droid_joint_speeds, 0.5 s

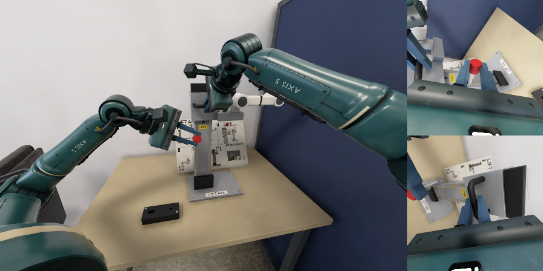R joints 110 -13 -69 57 -104 67 -57, 522 245 396, 51 60 -62, 49 39 78, 12. L joints 40 72 -4 128 -86 66 -68, 437 243 316, 68 -56 -48, -52 10 -85, 22. Torso joints 256. Base. Head 28 22. Camera 113 44 481, 82 43 -38, 46 -89 0

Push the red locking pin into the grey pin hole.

[0.00, 0.00, 0.00, 0.00, 0.00, 0.00, 0.00, 1.00, -0.17, -0.37, 0.02, -0.20, -0.18, -0.49, -0.86, 1.00, 0.000, 0.000, 0.000, 0.000, 0.00, 0.00]
